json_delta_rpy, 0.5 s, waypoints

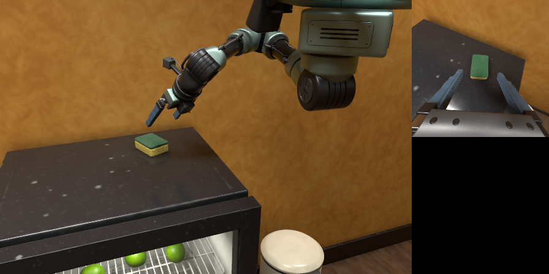R 472 23 1002, 65 -29 -70, -40 -92 0, 80. Camera -25 777 1330, 40 -83 -40, -90 -43 -1

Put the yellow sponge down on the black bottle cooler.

{"done": true}
